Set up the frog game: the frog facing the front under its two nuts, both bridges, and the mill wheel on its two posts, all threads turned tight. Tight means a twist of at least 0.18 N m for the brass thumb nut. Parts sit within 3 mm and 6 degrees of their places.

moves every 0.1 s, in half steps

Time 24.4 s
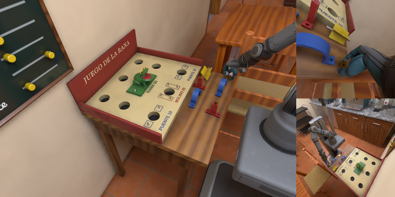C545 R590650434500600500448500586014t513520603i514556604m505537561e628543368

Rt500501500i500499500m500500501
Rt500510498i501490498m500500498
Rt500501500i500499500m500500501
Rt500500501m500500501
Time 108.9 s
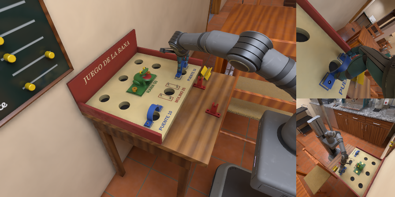C545 R532637446499600499547501588062t513503604i518577605m503578605e561567357

R500510500
R500510500
R500510500
R500508500
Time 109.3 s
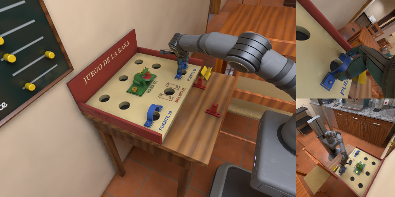C545 R532639446499600500547501588062t513503604i518577605m503578605e561568357

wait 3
Rt500512500i499493501m501495500
Rt499500500i500500501m500499500
R502496500t500499500i500501500m500501500
R502492500t500499500i500501500m500502500
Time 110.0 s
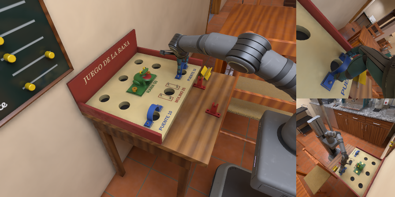C545 R532639446499600500547501588066t513501604i518579606m503579605e561568357

R502472498t500499500i500502500m500502500
R506452494t500498500i500503500m500503500
R517436481t500491500i500506500m500508500
R529436466500502500500m500506500
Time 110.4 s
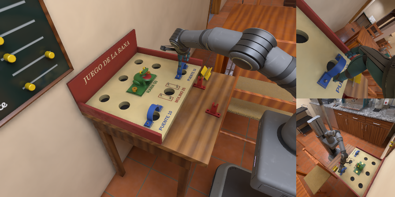C545 R534632445499600500547501588078t512495605i518585605m503585606e562564356

R548456442500504500500t500495500m500502500
R562482423
R571508408500504498500
R575522404500506498500
